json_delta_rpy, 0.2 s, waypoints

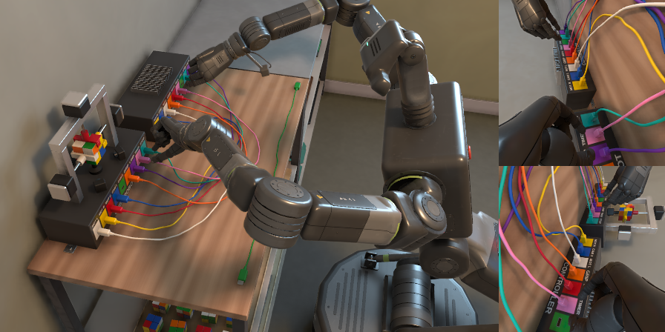R 709 -224 84, 73 -22 -65, 29 96 1, 12, tips 16 27 124, 15 67 125, 7 43 69, -10 41 62, -21 39 56. L 707 94 83, 72 23 -65, -31 95 -1, 13, tips 15 -27 125, 15 -67 125, 6 -44 69, -10 -40 61, -22 -39 57. Base. Camera 275 922 930, 16 -69 -70, -97 -23 0

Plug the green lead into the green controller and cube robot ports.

{"right": {"position": {"x": -8.0, "y": -2.5, "z": 4.8}, "rotation": {"roll": 0.4, "pitch": 0.1, "yaw": -3.2}, "grip": 0.12, "thumb": {"thumb_x": -0.3, "thumb_y": 0.6, "thumb_z": -0.2}, "index": {"index_x": 0.0, "index_y": -0.7, "index_z": 0.0}, "middle": {"middle_x": -1.0, "middle_y": 1.0, "middle_z": 4.0}, "ring": {"ring_x": 0.0, "ring_y": -0.3, "ring_z": 3.4}, "little": {"little_x": -0.3, "little_y": 0.1, "little_z": 2.9}}, "left": {"position": {"x": -7.5, "y": 3.1, "z": 5.6}, "rotation": {"roll": -0.3, "pitch": 0.1, "yaw": 2.8}, "grip": 0.13, "thumb": {"thumb_x": -0.2, "thumb_y": -0.4, "thumb_z": 0.0}, "index": {"index_x": 0.0, "index_y": 0.8, "index_z": 0.0}, "middle": {"middle_x": -0.5, "middle_y": -0.7, "middle_z": 2.1}, "ring": {"ring_x": -0.1, "ring_y": 0.8, "ring_z": 2.9}, "little": {"little_x": 0.5, "little_y": -0.1, "little_z": 2.9}}, "base": {"forward": 0.2, "left": 0.0, "turn_left": 0.0}}
